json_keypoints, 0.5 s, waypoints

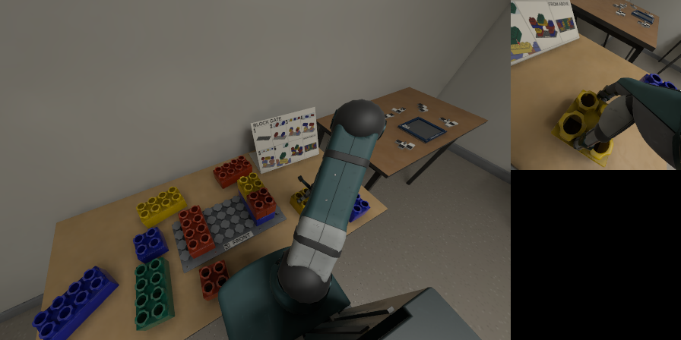R 369 -300 71, 30 25 -92, 16 -96 -21, 86, tips 15 -4 125, 21 98 126, 4 98 125. Base. Camera 11 141 856, 60 -27 -75, -41 -91 0
{"arm": {"points": [333.2, -330.7, 181.6, 360.2, -249.0, 82.5, 377.1, -351.5, 59.7], "thumb": [15.3, -3.7, 124.6], "index": [20.7, 97.7, 125.9], "middle": [4.1, 97.6, 125.1]}, "base": [0.0, 0.0, 0.000]}

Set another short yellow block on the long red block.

{"arm": {"points": [341.3, -322.4, 215.8, 369.2, -249.2, 114.9, 383.2, -333.9, 95.6], "thumb": [15.2, 14.8, 125.8], "index": [20.8, 85.9, 126.9], "middle": [4.1, 88.7, 125.1]}, "base": [0.1, 0.0, 0.001]}
